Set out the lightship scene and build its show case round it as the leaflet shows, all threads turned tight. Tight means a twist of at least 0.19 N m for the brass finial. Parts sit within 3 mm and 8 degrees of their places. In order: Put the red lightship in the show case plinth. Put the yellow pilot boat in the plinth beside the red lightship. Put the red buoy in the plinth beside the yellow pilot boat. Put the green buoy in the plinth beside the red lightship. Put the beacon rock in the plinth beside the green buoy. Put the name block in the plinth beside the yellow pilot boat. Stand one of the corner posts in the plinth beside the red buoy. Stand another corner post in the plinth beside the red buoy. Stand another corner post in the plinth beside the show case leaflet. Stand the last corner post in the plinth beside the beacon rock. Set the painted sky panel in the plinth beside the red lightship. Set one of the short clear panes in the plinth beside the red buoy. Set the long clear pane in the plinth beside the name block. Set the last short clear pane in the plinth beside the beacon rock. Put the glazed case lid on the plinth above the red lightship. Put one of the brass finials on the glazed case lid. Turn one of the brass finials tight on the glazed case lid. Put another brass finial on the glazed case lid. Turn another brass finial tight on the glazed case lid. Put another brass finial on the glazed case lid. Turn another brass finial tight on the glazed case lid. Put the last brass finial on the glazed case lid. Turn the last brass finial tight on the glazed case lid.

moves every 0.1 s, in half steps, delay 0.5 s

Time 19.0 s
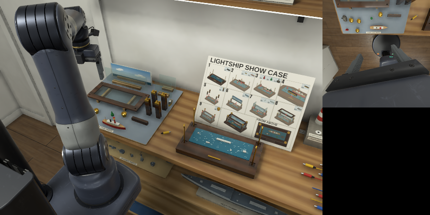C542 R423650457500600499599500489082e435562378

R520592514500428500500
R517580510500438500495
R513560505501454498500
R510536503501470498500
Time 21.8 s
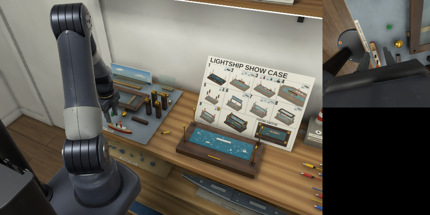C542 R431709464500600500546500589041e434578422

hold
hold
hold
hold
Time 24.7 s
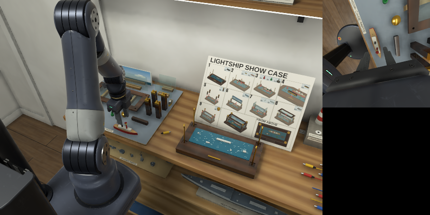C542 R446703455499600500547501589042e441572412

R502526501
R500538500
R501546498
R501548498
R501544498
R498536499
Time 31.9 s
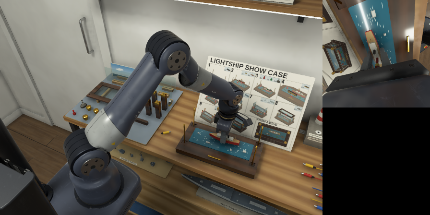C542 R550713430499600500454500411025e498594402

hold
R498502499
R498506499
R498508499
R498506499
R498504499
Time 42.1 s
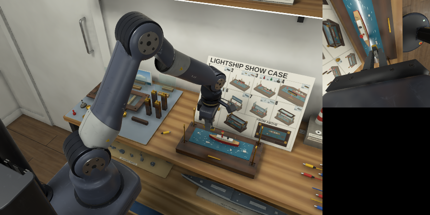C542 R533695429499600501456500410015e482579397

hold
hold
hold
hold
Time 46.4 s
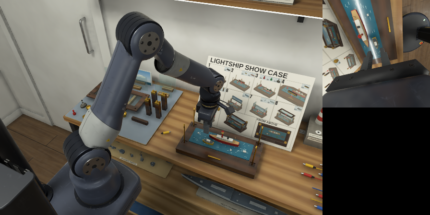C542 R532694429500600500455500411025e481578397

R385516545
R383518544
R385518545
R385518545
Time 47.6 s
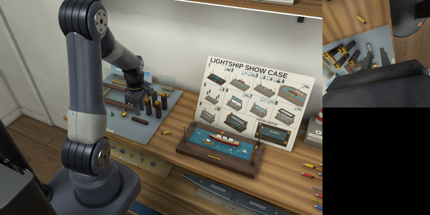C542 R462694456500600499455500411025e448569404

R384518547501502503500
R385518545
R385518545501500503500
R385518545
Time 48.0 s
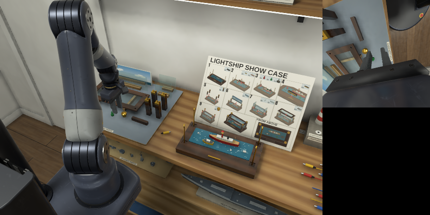C542 R436697465501600499455500411028e438572412

R388518544
R396516542
R410514537
R434510527
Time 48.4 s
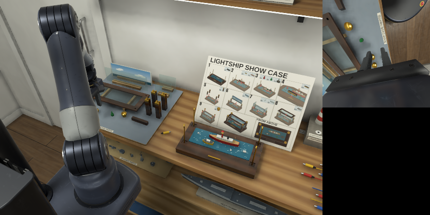C542 R411701475500600499454500411028e425578420

R459504516
R481502505
R496500500
hold
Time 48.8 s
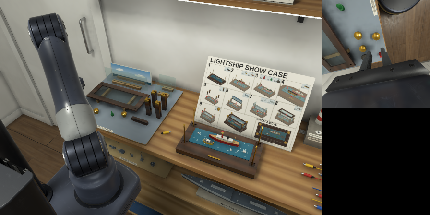C542 R387705484500600499455499411028e413587428

hold
hold
hold
R504498498
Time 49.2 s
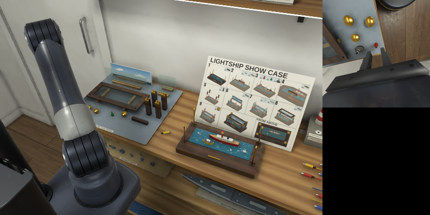C542 R379706487500600499455499411028e407591430

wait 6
R502510497
R505524496
R505532496
R502532497
R501528498
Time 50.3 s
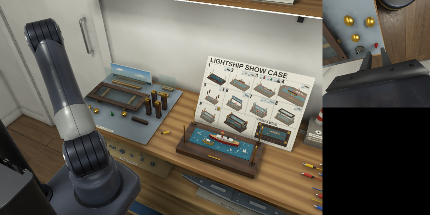C542 R379706487499600500455499411028e407591430

R501522498
R501512498
hold
hold
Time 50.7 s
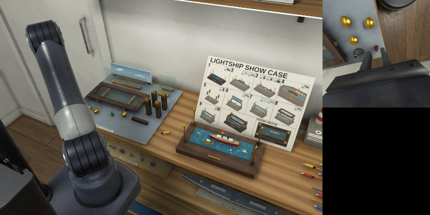C542 R380712487500600499455499411028e406593432

R501498498500500500472
hold
hold
hold
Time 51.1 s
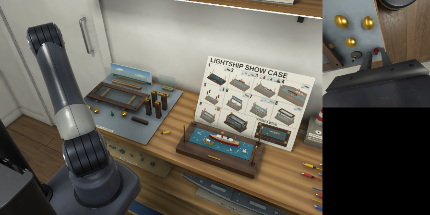C542 R379716487500600500455499411028e406596434

hold
hold
hold
hold
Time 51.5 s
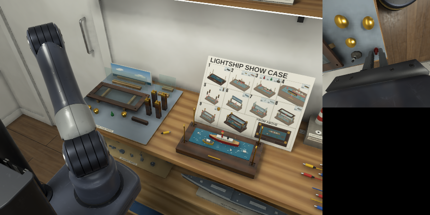C542 R379716487500600499455499411012e405596434

R501482498
R504462498
R509442496
R520432493
R546446484
R572470474
R594490468
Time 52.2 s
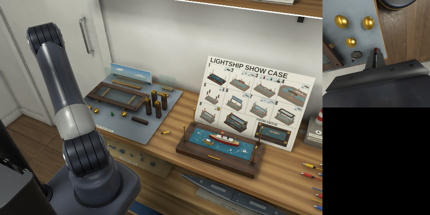C542 R379715487500600499455499411007e406595433

R609498465
R616500462
R617502460
R617502460
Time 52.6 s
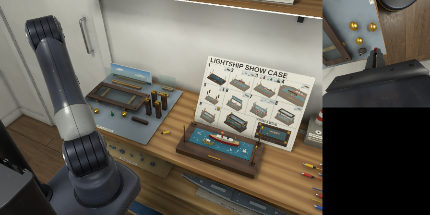C542 R385702485499600500455500411007e411587427

R618500461
R618500461
R618502461
R617502460
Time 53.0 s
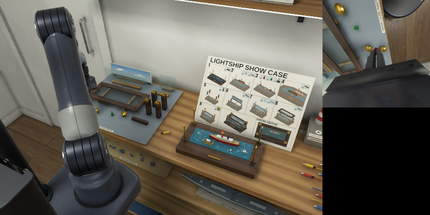C542 R407701478499600500454499411007e423580423

R618500461
R618500461
R617502460
R618502461
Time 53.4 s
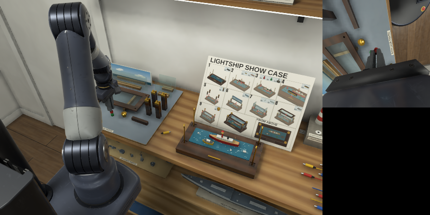C542 R433702470499600500455499411007e435576419

R620500462
R619500464
R617502463
R618502461
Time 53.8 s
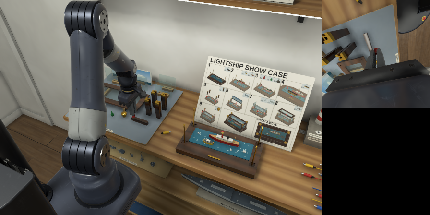C542 R459702462499600500454499411007e448574415

R618502461
R613502463
R608502464
R587502471
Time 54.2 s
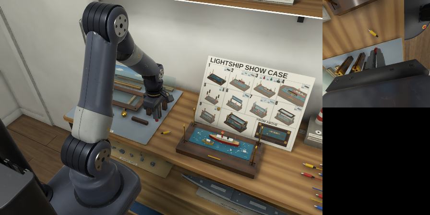C542 R485702455499600500454500411007e461575411

R566504480
R536514488
R516524495
R505516498
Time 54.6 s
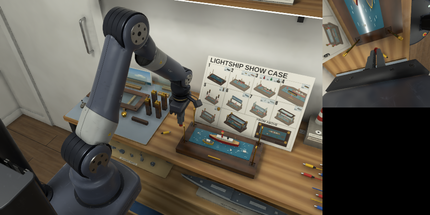C542 R510703447499600500455500411007e474579408

R500504500
hold
hold
hold
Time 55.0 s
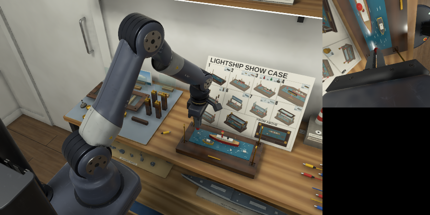C542 R525705442499600500455500411007e482583406

hold
hold
R497498498
hold
R498500499
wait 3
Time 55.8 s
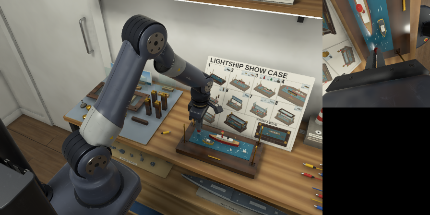C542 R526707442499600500455500411007e483584407

hold
hold
hold
hold
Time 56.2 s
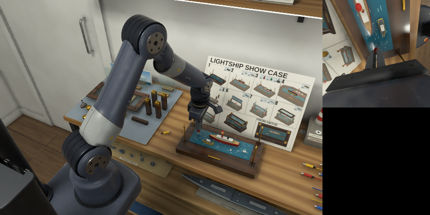C542 R525707442499600500455500411007e483584407

hold
R498506499500500500504
R498512499
R498514499
R500510500501496498500
R498506499500480500500
R498504499500464500500
R498504499500452500500
R498504499502444501500
R498504499502442501500
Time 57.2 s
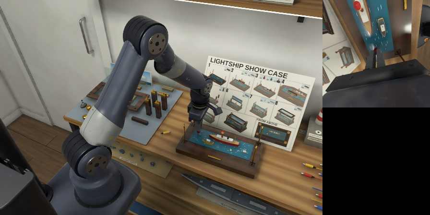C542 R525709442499600500455500411007e484585408

R498504499500442500500
R498504499500442500500
R500504500500440500500
R500504500500440500500
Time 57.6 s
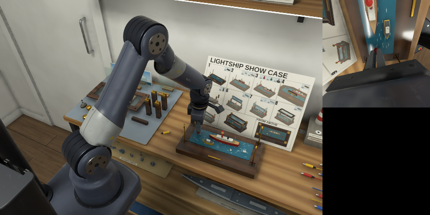C542 R525710442500600500472500404007e484586408

R498502499500442500500
R498498499500442500500
R500498500500442500500
R500498500500442500500
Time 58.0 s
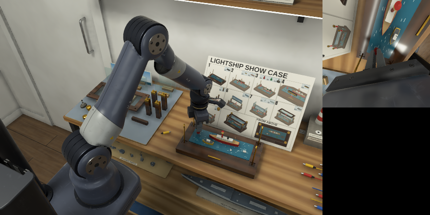C542 R525710442500600501515501401007e484586408

R500498500500444500500
R498498499500450500500
R498498499502460501500
R499500497502488501500
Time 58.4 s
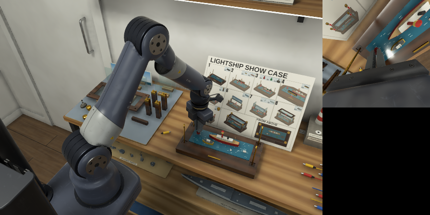C542 R525711442499600500560501420007e485586408

R499502497500516500500
R498502499500518500500
R498502499
hold
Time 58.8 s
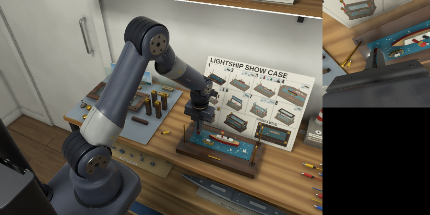C542 R525711443499600500587501452007e485586409

hold
R498502499500500500510
hold
R501500498
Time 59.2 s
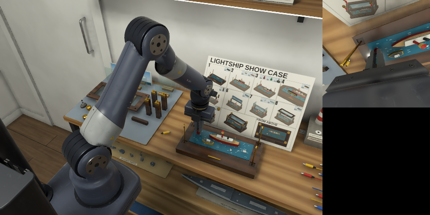C542 R525711443499600501587501451007e485586409

R501498498
R498488499
R498474499
R490466501
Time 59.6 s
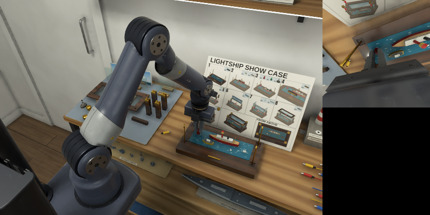C542 R525711443499600501587501451012e485586409

R474466509
R450476520
R428490530
R408498537
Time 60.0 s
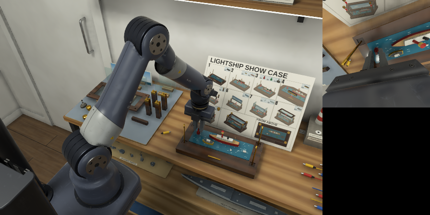C542 R525709443499600501587501451017e485586408

R393500543500498500500
R385502545500498500503
R384502547500498500500
R383500549
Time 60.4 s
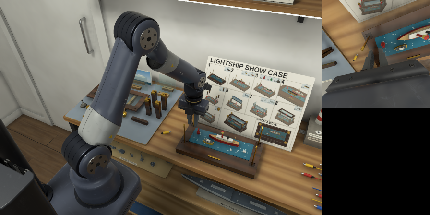C542 R517704446499600501587501451017e479581407

R383500549502498501500
R384500547
R384500547
R384502547500498500503
